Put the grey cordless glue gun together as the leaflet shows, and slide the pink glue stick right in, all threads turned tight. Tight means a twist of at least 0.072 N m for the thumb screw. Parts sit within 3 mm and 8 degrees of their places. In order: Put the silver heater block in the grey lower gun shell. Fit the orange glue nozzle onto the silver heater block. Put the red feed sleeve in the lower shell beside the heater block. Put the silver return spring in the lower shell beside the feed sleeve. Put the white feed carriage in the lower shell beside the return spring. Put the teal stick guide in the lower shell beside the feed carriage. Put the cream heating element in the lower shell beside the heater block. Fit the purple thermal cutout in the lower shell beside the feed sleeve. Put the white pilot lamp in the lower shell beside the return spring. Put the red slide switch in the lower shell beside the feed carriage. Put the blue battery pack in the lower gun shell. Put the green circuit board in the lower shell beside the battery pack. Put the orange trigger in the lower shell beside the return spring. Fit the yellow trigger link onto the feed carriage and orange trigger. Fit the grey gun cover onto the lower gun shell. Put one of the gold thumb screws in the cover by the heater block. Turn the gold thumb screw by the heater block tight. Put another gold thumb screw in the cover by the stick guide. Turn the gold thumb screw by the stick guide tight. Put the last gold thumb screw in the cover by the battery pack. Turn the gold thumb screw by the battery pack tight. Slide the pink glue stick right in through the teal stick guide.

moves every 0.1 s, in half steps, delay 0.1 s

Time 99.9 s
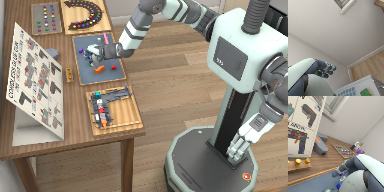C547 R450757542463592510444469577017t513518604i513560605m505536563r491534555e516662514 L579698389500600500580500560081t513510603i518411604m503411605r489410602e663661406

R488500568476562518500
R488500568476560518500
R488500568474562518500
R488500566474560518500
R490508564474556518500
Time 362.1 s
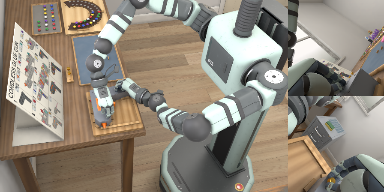C547 R477759468500600501531501405005t513532604i520550605m504549605r491534551e503671537 L487760502440568543555574460000t512459602i519457606m503457606r489460602e553713415

R500498500500580500500r500501498
R502498500500580500500t502520492i498490496m499489495r500501498
R502498500500580500500t503522490i497489495m499488494
R500498498500578502500t503525489i497488495m499487493r500501499e512484476
R500498498500580502500t502521491i497489496m499488494r500501499
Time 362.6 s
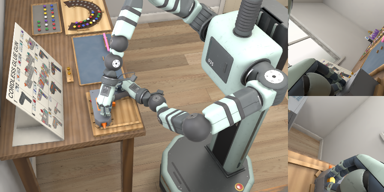C547 R477759468501600501461502408005t513532604i520549605m505549605r491535548e506664540 L487760502440568543555574460000t512459602i519457606m503457606r489460602e553713415

R500498498500580500500t502518492i498491496m499490495
R498498498500582500500t502517493r500501499
R498498500500582500500m501491496
R498498500500582500500t502520491i498490496m500490495
R498498500500582500500t502523490i498489496m500489495
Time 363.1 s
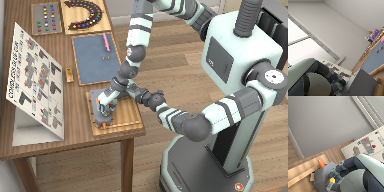C547 R477759468501600501410501457005t513531604i520549605m505548605r491536547e511661525 L487760502440568543555574460000t512459602i519457606m503457606r489460602e553713415

R496498500500582500500t503525488i498488495m499487493
R496498500500582500500
R496498502500580500500
R496498502500566500500m500488494
R498498502500548500500
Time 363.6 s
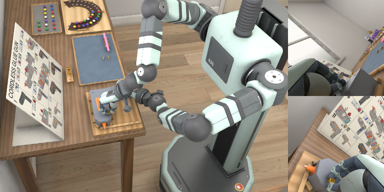C547 R477758467501600501404501527004t512531604i520548604m504548605r491537547e518667506 L487760502440568543555574460000t512459602i519457606m503457606r489460603e553713416

R498498504500526500500
hold
R498498504500502500500
hold
Rt504519492i498492497m500490495
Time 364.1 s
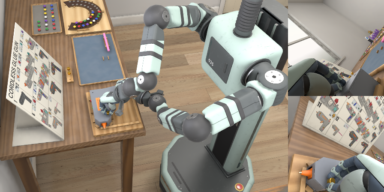C547 R477758467501600500412500548004t511531604i520548604m505549605r491537547e520671501 L487760502440568543555574460000t512459602i519457606m503457606r489460603e553713415

Rt501507498i499497499m500496499
Rt500499500i500501500m500501500
hold
Ri500501500
Rt500501500i500501500m500501500
Rt500499500i500503500m500503500
Rt501494499i500507500m500507499r500499502
Rt501493499r500498505
Rt501495500m500503500r500498506
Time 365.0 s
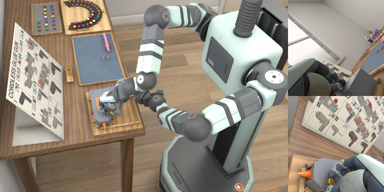C547 R477758467501600500412500548017t511525604i520554605m505555605r491536548e520671501 L487760502440568543555574460000t512459602i519457606m503457606r489460602e553713415

R500500502500496500500t501498500r500498505
R500500502500476500500i500500501r500499504
R500500504500448500500
R500500504500418500500e470462570
R500500504498398498500
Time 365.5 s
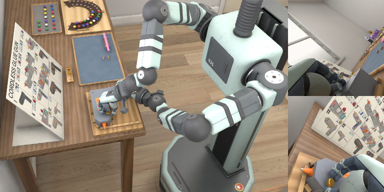C547 R477758468501600501403500524022t512522604i520557606m505556605r491533555e518667505 L487760502440568543555574460000t512459602i519457606m503457606r489460603e553713416

R500500502498390498500r500500501
R500500502498388500500
R500500502498388500500
R498500502498388500500
R498500502498386500500
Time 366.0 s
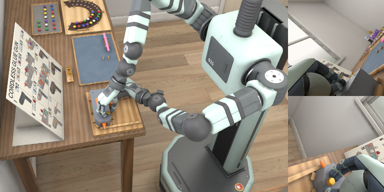C547 R477759468501600501427502432022t512522604i520557606m505556605r491533556e509661530 L487760502440568543555574460000t512459602i519457606m503457606r489460603e553713415

R498500500500386500500
R498500500500384500500
R498500500498390500500
R498500502498410500500
R500500502500434500500
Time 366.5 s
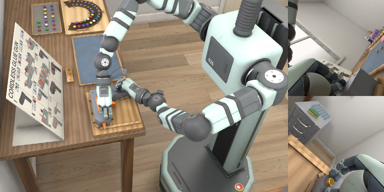C547 R477758468500600501517501401022t512522604i520557606m505556605r491533556e504668539 L487760502440568543555574460000t512459602i519457606m503457606r489460603e553713415

R502500502500464500500
R502500502500488500500
R500500502500498500500
hold
hold
hold
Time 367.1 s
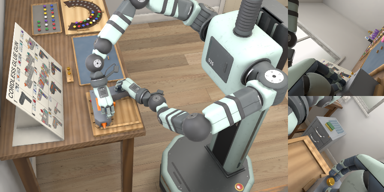C547 R477758468500600501539501408022t512522604i520557606m505556605r491533556e503671535 L487760502440568543555574460000t512459602i519457606m503457606r489460603e553713415

hold
R500502500t500502501i500495500m500496500
Rt500504501i500494500m500495500
R500502500502502500500t500505500i500493500m500495500
R500500500t500506500i500493500m500495500
Rt500506500i500493500m500495500
R500500502500502500500t500505500i499499499m500495500
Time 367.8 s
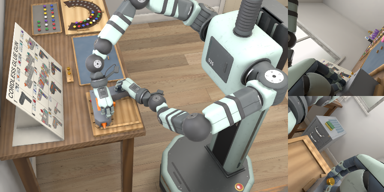C547 R477758468500600502538502408011t513527605i521550606m505550606r491533556e503671535 L487760502440568543555574460000t512459602i519457606m503457606r489460603e553713415

R500502502500514500500t500505498i499495498m500498498e498502512
R500502502500530500500t501515494i498490496m500494496r500501498
R500500502500552500500t502519492i497487495m500491495r500500497
R500500502500568502500i497488496
R500500500500574502500t504517493i497489496r500500498
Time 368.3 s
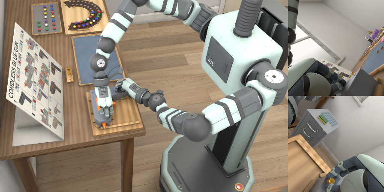C547 R477759468500600502518502402005t511530604i521547606m505549605r491534554e503670538 L487760502440568543555574460000t512459602i519457606m503457606r489460603e553713415

R498498500500574500500t506517493r500500498
R498498500500574500500i497491496r500500498
R498500500500576502500t508519493i497490496m499489495r500500498
R500498500500576502500t508518493i497491496m499490495r500500498
R498498500500576500500t509518493r500501498
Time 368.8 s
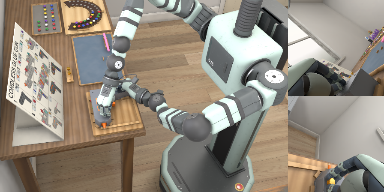C547 R477759468500600502453502412004t509530604i521546605m505549605r491534551e506663538 L487760502440568543555574460000t512459602i519457606m503457606r489460603e553713415

R498498500498576500500t510520492i497490496m499489494r500501498e514494446
R498498500500578500500t510523490i497489496m499488494r500501498
R498498500500576500500t511525488i496488495m499487493
R498498500500576500500r500501499
R498498500500576500500t508523489m501490494r500501499
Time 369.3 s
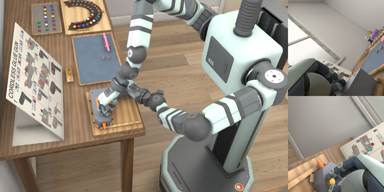C547 R477759468501600501408501461001t507532603i521544605m503547604r491535548e511661524 L487760502440568543555574460000t512459602i519457606m503457606r489460603e553713416

R496498502500578500500m503490495
R496498504500578500500
R498498504502574500500t513521491m501487494
R500498504502562500500t515521491i498494496
R500498502500546500500t513520491i498493496m498487494
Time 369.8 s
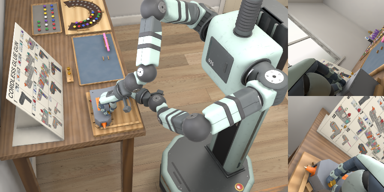C547 R477758467500600501404500526000t502534601i519540603m507549605r491536547e517667506 L487760502440568543555574460000t512459602i519457606m503457606r489460603e553713416

R502498502498526498500
R502498502
hold
hold
Rt515516494i499494497m498489495r500500501
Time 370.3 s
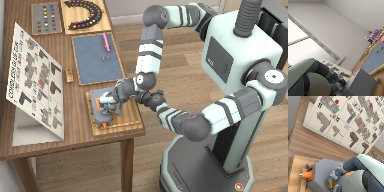C547 R476758467500600500411500546000t500536600i518540603m507549604r491536547e519671501 L487760502440568543555574460000t512459602i519457606m503457606r489460602e553713416

Rt512505499i501503500m499496498r500499504
Rt513492503i502513502m500504500r500498507
Rt512486504i502515502m500507501r500500506
Rt513484504i502517502m499507500r500499505
R500500498500498500500t512487503i500509501m499504501
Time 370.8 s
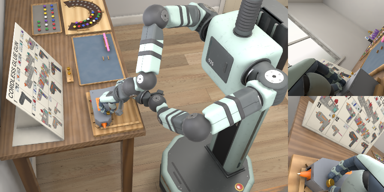C547 R477758467500600500412500547013t507527603i520552605m506554605r491535554e519671501 L487760502440568543555574460000t512459602i519457606m503457606r489460602e553713416

R500502500t505495501i500503500
Rt500501500
R500500504500486498500
R500500504500464500500t498502500
R500500504500436500500t499501500
